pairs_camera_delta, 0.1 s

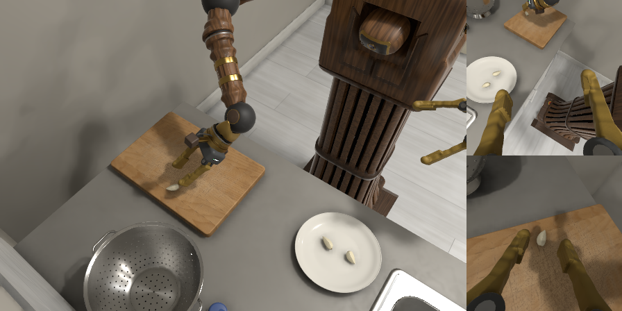R -128 42 971, -69 62 38, -34 -74 58, 42. L 387 -47 783, -73 18 66, -3 -97 23, 100. Camera 1796, -2 -60 -80

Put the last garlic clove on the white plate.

R: position x=-19 y=+20 z=+15 rotation rx=+0.6 ry=-1.5 rz=-2.0 | L: position x=-1 y=-1 z=-2 rotation rx=-0.3 ry=-0.2 rz=+0.1
